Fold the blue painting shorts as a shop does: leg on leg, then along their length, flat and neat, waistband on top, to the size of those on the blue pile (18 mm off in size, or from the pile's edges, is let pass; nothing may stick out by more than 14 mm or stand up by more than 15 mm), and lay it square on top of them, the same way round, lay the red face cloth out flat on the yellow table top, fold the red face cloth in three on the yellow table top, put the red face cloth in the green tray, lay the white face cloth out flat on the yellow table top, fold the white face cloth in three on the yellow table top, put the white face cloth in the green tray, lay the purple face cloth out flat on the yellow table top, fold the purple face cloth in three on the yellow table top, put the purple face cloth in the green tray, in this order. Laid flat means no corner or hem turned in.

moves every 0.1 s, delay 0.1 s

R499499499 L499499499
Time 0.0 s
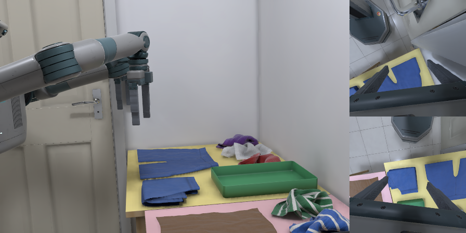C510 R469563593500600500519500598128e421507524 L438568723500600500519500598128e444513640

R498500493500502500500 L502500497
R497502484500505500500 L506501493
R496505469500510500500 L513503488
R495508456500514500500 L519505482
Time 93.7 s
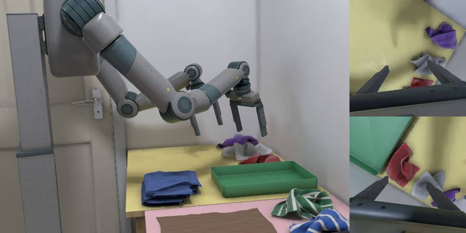C510 R576592654521597514442500582126e499551592 L536594692524597500579480558126e445564710

R499499502499494500500
R498499503497489499500
R498500504497485499495
R499502505496483499500
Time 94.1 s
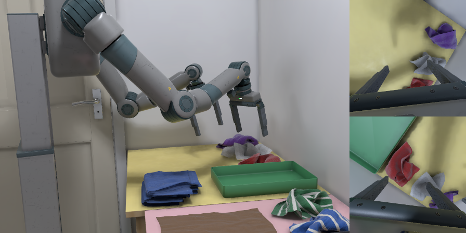C510 R576592655520597514436502577125e500551592 L536594692524597500579480558126e445564710

R500503506496482500497
R500504506495482500500
R499505505496481500500
R500506505496482499500
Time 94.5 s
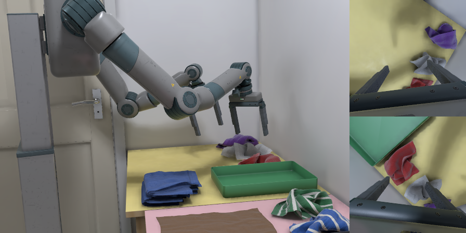C510 R576594657517598513421506561118e503548592 L536594692524597500579480558126e445564710

R500507504496482499495
R500509505496482499500
R500509505496482499500
R500510505496482500500
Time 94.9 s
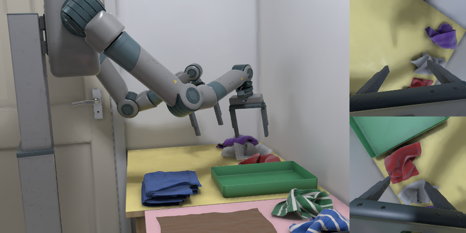C510 R577596659515598512410509542113e506545592 L536594692524597500579480558126e445564710

R501511504496482500495
R501512504496481499500
R501512504496481499497
R501513504496482499500
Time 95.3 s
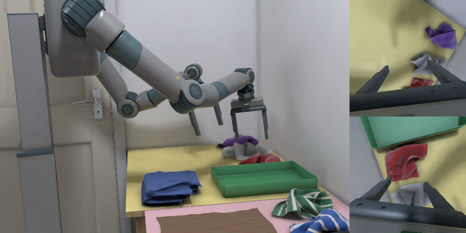C510 R577601661513599510403511521105e508543594 L536594692524597500579480558126e445564710

R501515504496482500500
R501518504496483500500
R502522503496483500496
R501530503496484501500
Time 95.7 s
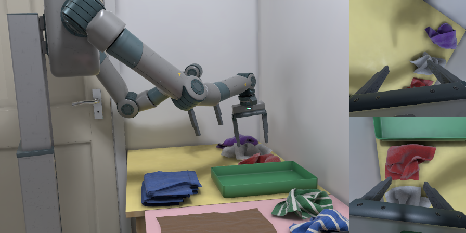C510 R578606662511599507401511500101e510540596 L536594692524597500579480558126e445564710

R501536503497484502500
R501534503497487502500
R501528501498490501500
R500516501499494500500
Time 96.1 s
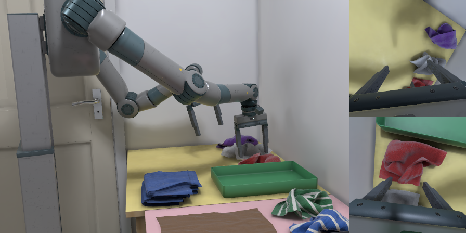C510 R579618663507600505402508482101e511536603 L536594692524597500579480558126e445564710

R499507499
hold
hold
hold
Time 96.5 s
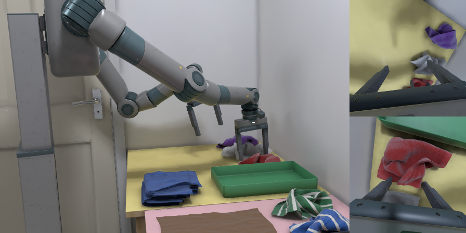C510 R579621663507600505403508478101e511534606 L536594692524597500579480558126e445564710

hold
hold
hold
R498498499
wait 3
R498499499500500500496
hold
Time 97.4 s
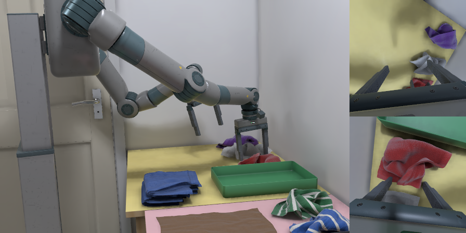C510 R579621663508600505403508479100e511534606 L536594692524597500579480558126e445564710

R498498500500500500496
R498498500
R498498499500500500496
hold
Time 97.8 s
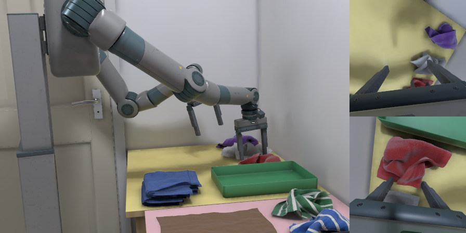C510 R579621664507600504403508479089e511534606 L536594692524597500579480558126e445564710

R499499499500500500497
hold
R499498499500500500496
R498497499
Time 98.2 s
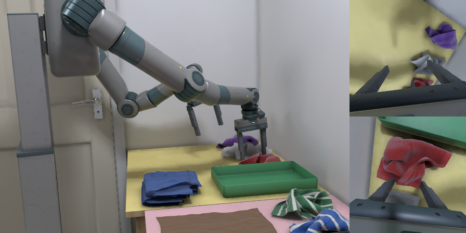C510 R579621664507600504403508479082e511534607 L536594692524597500579480558126e445564710

R498497499500500500496
R498497499
R498497499500500500496
R498496499
